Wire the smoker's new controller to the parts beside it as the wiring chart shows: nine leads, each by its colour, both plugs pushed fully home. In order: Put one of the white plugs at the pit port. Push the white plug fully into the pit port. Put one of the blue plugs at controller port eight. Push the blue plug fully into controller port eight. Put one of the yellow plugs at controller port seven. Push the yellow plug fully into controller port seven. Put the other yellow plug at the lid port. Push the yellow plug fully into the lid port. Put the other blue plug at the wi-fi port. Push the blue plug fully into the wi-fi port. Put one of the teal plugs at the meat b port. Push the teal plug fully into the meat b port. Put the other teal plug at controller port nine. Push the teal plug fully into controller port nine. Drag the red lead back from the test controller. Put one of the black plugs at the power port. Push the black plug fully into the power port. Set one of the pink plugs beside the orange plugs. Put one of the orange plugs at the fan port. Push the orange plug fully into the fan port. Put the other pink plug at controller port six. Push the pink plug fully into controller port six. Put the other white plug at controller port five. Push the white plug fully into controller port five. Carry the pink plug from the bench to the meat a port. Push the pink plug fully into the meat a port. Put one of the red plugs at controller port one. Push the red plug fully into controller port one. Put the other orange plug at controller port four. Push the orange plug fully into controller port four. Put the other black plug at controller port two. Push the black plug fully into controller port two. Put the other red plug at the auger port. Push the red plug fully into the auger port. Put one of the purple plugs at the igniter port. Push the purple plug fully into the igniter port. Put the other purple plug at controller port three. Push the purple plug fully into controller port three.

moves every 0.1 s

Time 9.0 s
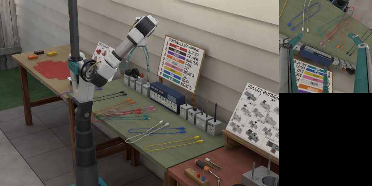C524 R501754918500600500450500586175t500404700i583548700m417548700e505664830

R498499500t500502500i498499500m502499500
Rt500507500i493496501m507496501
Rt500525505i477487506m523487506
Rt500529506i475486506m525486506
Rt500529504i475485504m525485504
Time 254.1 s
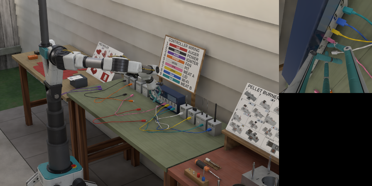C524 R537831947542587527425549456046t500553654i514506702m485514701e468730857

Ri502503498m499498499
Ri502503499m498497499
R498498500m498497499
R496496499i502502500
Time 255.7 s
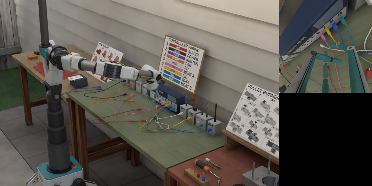C524 R530823930523589540456546423049t500553654i517510699m483510699e458731837

R497504473498474500500
R497505476498474500500
R498505480498474500500
R499505486498475501500
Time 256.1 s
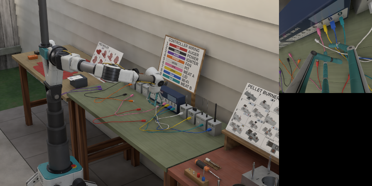C524 R529825923511590542479544413049t500553654i517510699m482510699e456734835

R499504491498476501500
R499502496499482500500
hold
hold
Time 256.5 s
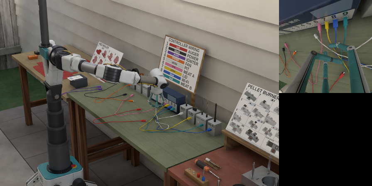C524 R528826921502590543495543410049t500553654i517510699m482510699e458736837

hold
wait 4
R499499499499500500500
hold
hold
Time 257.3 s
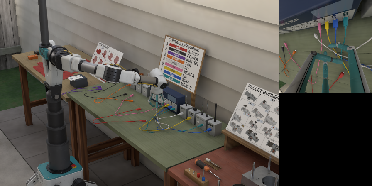C524 R528826921502591542496542409049t500553654i517510699m482510699e458736837

hold
hold
Ri494496500m506497500
hold
hold
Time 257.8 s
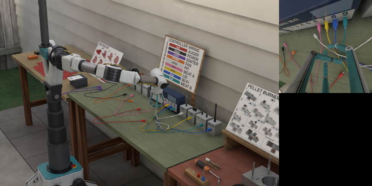C524 R528827921502591542496542409041t500553654i512507699m488507699e458736837

hold
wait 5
R496502507
R495507514
R494515516
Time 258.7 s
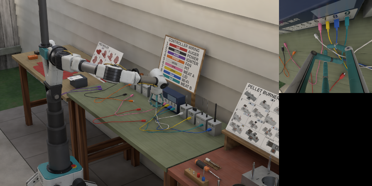C524 R528828923502591542496542409040t500553654i511506699m488507699e459736838

R495520513501500501500
R496520508
R498514504501500500500
R498508502
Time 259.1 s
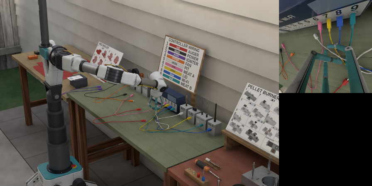C524 R527834926501590543496543410040t500553654i511506699m488507699e460739841

hold
hold
hold
hold
Ri492495499m509495499
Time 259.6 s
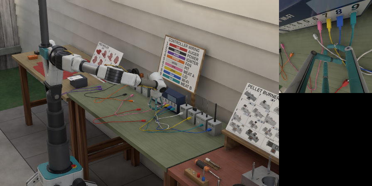C524 R527835926502590543496543410040t500553654i511506699m489507699e460739841

hold
hold
hold
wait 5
R496493501
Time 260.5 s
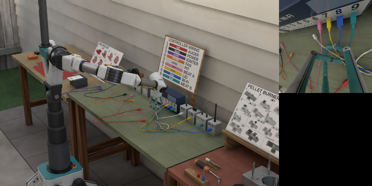C524 R527835926502590543496543410032t500553654i507502699m493503699e460739841

R493489502500501500500
R486486507500502500500
R480487512499503500500
R476490518499503500500e498492497
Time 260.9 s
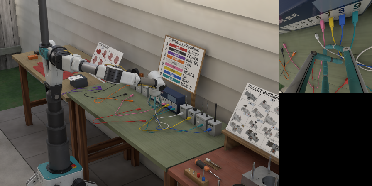C524 R524832927502590543494543410032t500553654i507502699m493503699e459738839

R474494521499503500500e500493500
R473499523500504500500e500495500
R474505523500504500500
R477512520500504500500
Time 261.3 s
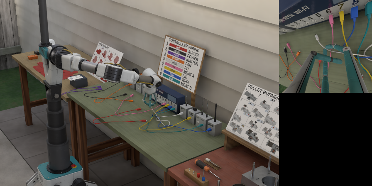C524 R517831933504591542491542410032t500553654i507502699m493503699e459736839

R481518517500503500500
R486518512
R491516507
R496509503500501500500
